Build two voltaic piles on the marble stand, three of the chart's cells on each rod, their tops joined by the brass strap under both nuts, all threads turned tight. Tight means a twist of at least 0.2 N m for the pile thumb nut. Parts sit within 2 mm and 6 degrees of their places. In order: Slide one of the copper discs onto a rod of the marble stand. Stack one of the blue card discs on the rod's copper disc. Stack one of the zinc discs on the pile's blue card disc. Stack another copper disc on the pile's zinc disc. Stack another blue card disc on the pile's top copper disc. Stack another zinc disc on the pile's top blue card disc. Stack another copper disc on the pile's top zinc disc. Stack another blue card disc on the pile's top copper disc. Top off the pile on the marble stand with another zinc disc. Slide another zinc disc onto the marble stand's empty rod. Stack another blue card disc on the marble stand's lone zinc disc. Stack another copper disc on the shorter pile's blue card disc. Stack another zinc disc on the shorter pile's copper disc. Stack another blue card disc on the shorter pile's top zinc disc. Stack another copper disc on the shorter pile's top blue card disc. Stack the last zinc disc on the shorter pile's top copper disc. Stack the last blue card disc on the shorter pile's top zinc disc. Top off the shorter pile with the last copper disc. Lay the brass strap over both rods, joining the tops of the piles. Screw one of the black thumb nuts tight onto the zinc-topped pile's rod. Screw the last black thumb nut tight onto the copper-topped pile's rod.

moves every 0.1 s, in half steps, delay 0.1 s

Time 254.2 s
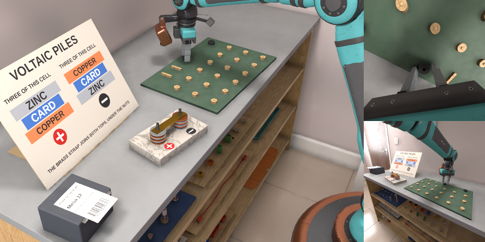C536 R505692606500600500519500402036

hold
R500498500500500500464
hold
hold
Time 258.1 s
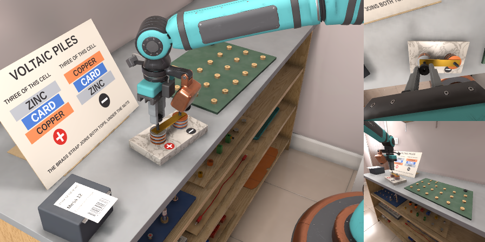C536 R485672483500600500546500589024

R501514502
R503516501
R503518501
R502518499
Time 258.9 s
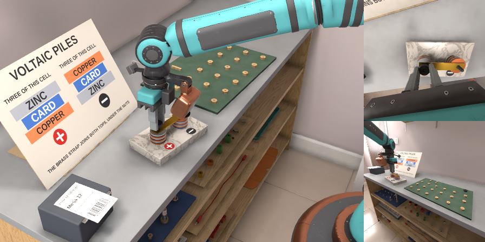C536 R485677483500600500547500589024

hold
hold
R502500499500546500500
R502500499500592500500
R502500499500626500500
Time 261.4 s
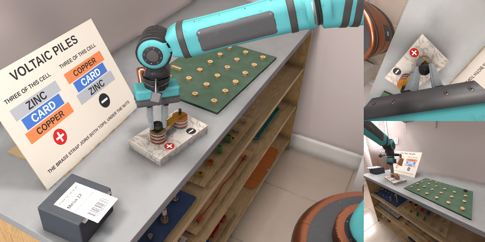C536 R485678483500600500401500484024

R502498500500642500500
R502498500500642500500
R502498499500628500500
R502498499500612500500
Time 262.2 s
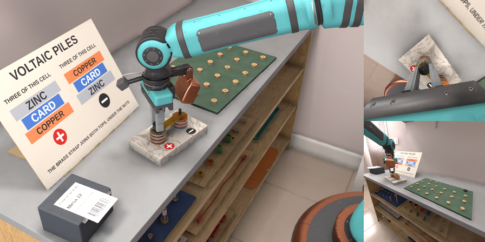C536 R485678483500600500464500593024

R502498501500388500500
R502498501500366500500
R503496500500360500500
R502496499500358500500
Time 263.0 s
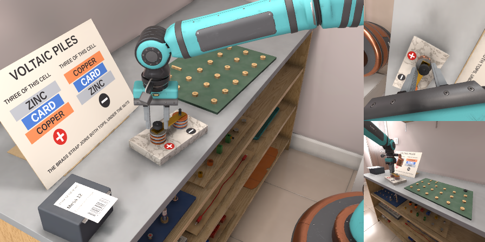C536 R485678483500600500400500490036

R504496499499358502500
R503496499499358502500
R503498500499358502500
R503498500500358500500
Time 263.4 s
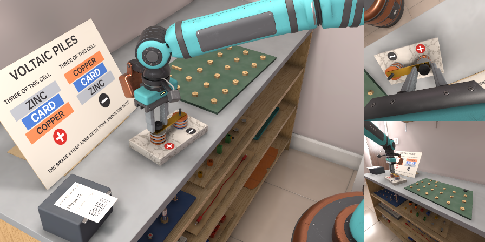C536 R485678483500600500448500415036

R503498501500358500500
R502496500500356500500
R502496500500356500500
R502496500500358500500
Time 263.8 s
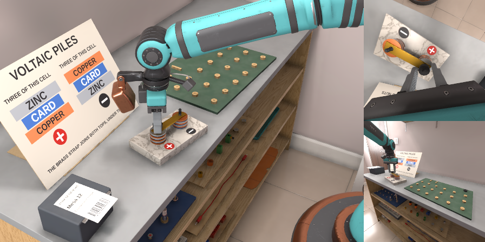C536 R485678483500600500516500401036

R502496501500358500500
R503496499500358500500
R503498500499358499500
R503498501499358498500
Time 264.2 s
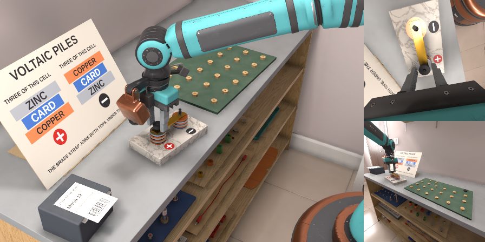C536 R485678483500600501588500453036

R503498501500358500500
R502496500498356500500
R502496500500356500500
R502496500500368500500
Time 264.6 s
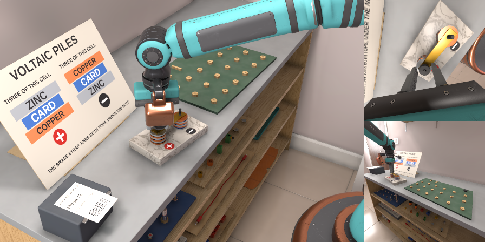C536 R485678483500600500595500533036

R503498499500384500500
R503498500500412500500
R501498499500438500500
R502496499500464500500
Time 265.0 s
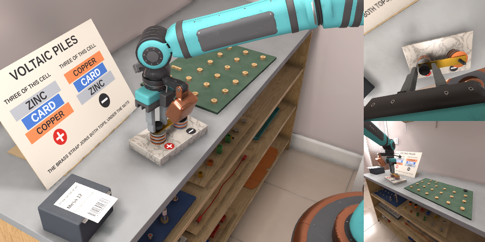C536 R485678483500600500560500580036

R502496499
hold
hold
hold
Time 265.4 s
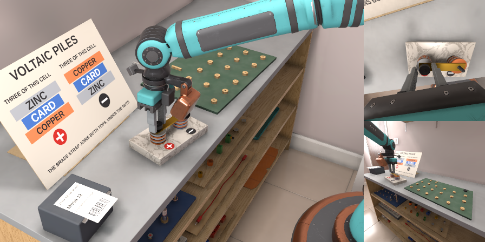C536 R485678483500600500547500588036

R503498501500546500464
R503498501500592500500
R503498501500628500500
R502498499500638500500
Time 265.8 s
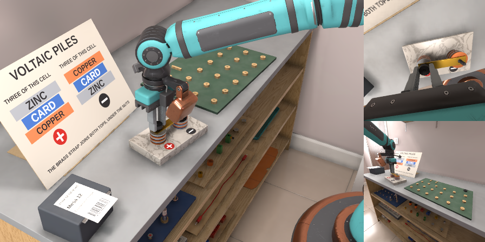C536 R485678483500600500577500563025

R503498500500642500500
R503498499500642500500
R502498499500642500500
R502498498500642500500
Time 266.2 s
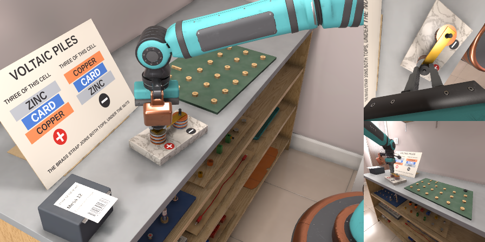C536 R485678483500600500600500498025

R502498500500644500500
R502498499500644500500
R502498499500644500500
R501498499500642500500
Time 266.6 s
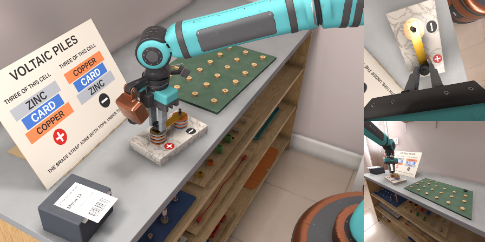C536 R485678483500600500566500425025

R501498498500642500500
R501498498500642500500
R500498500502642500500
R500498500502642502500
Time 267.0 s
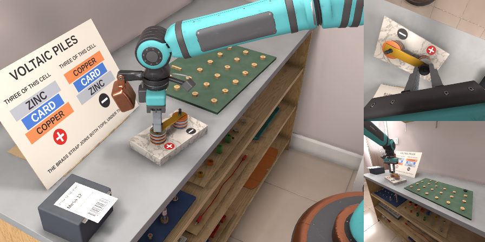C536 R485678483501600500491500400025

R500498500502644502500
R502498499501644502500
R502498499500644500500
R500498500500642500500
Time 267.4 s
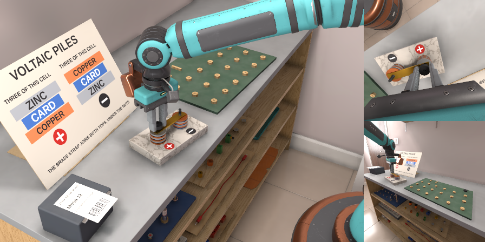C536 R485678483500600500415500447025

R502498501500642500500
R502498501500642500500
R502498500500642500500
R502498500500642500500
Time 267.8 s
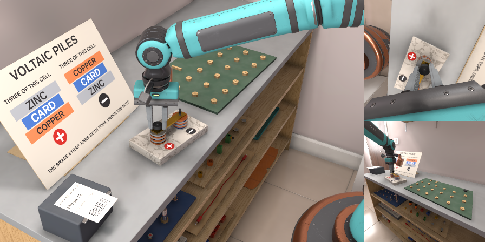C536 R485678483500600500403500525025

R502498499500642500500
R502498499500630500500
R503498500500612500500
R503498500500584500500
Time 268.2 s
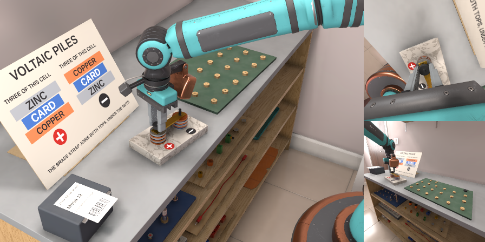C536 R485678483500600500447500585025

R503498499500556500500
R503498499500496500500
R502498501500434500511
R502498501500388500500
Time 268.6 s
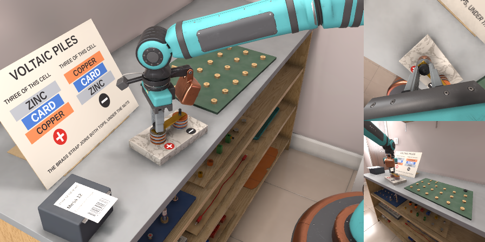C536 R485678483500600500455500589029

R502498501500366500500
R503496500500360500500
R503496500500358500500
R503496498500358500500
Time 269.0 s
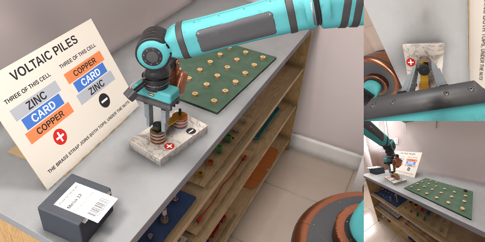C536 R485678483500600500405500532036

R502496499500356500500
R502496500500356502500
R502498500500356502500
R504498499499358502500
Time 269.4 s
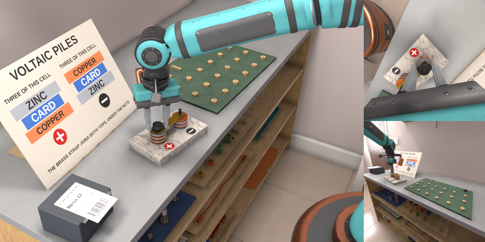C536 R485678483500600500412500452036

R503498499500358500500
R503496500500358500500
R503496500500358500500
R503496501500358500500
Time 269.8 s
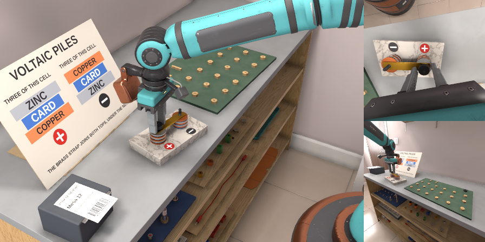C536 R485678483500600500475500403036

R502496499500358500500
R502498500498358500500
R502498500498356500500
R504498501499356502500
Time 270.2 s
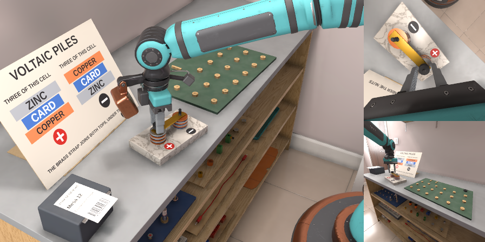C536 R485678483500600500544500410036

R503496499499358502500
R503496500500358500500
R502496499500358500500
R502498499500358500500
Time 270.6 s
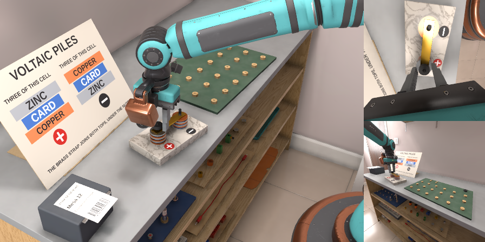C536 R485678483500600500596500471036

R502498500500358500500
R502496500500358500500
R502496500500368500500
R502496501500384500500
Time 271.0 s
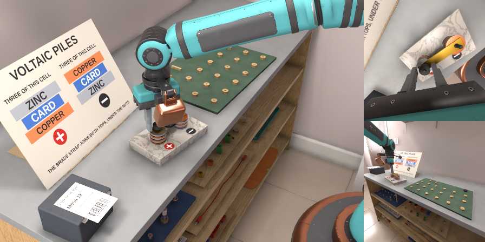C536 R485678483500600500582500558036

R503498500500410500500
R503498500500436500500
R503498500500462500500
hold
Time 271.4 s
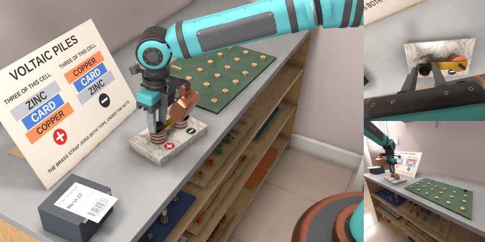C536 R485678483500600500550500587036

hold
R502496499
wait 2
R502498499500546500464
R503498501500590500500
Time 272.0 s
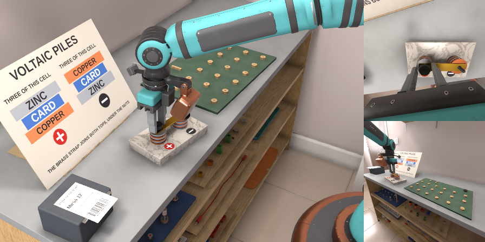C536 R485678483500600500548500588034

R502498499500626500500
R503498500500638500500
R503498500500642500500
R503498499500644500500
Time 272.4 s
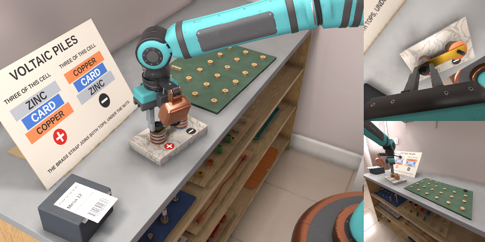C536 R485678483500600500593500538026

R502498499500644500500
R502498498500642500500
R502498498500642500500
R502498499500642500500
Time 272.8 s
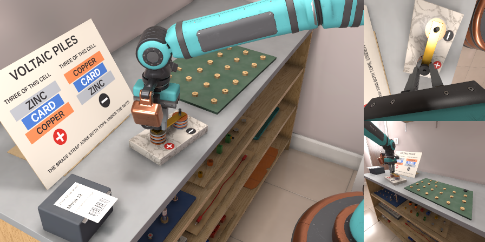C536 R485678483500600500591500458026

R502498499500644500500
R501498499500644500500
R501498498500642500500
R501498498500642500500
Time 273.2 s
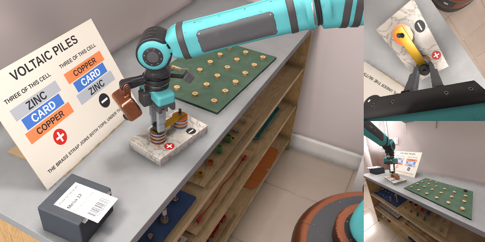C536 R485678483500600500541500409026

R500498500500642500500
R500498500500642500500
R500498500500642500500
R500498500501644502500
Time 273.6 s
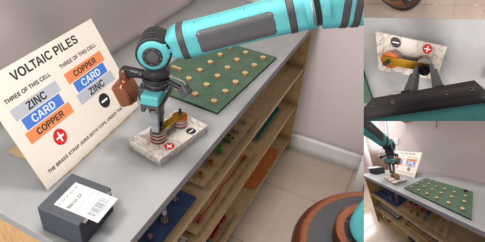C536 R485679483500600500462500408026

R500498500501644502500
R500498500501644501500
R502498501502642501500
R502498501500642500500
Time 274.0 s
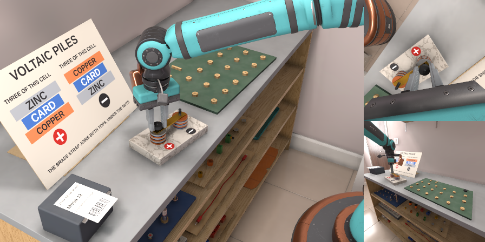C536 R485679483500600500406500465026

R502498500500642500500
R502498500500644500500
R502498499500642500500
R503498501500630500500
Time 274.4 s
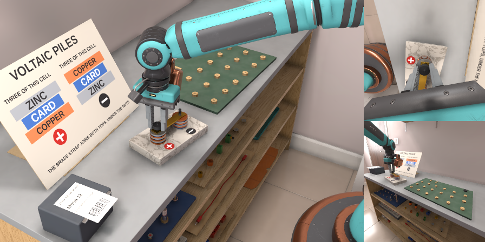C536 R485679483500600500410500545026

R503498500500612500500
R503498500500584500500
R503498499500554500500
R502498501500496500500
